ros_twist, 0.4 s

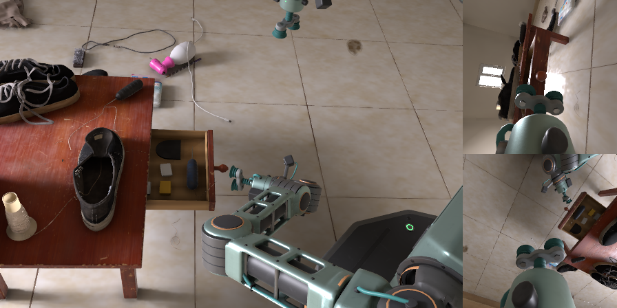R 615 -158 560, 0 0 -100, 0 100 0, 40. L 576 9 210, 93 31 -21, -21 -5 -98, 40. Camera 126 661 1208, 38 -54 -75, -74 -67 10

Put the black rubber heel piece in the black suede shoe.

right_twist: {linear: {x: 0.000, y: 0.000, z: 0.000}, angular: {x: 0.00, y: 0.00, z: 0.00}}
right_gripper: {position: 0.040}
left_twist: {linear: {x: -0.017, y: -0.020, z: 0.040}, angular: {x: 0.13, y: 0.22, z: -0.69}}
left_gripper: {position: 0.040}
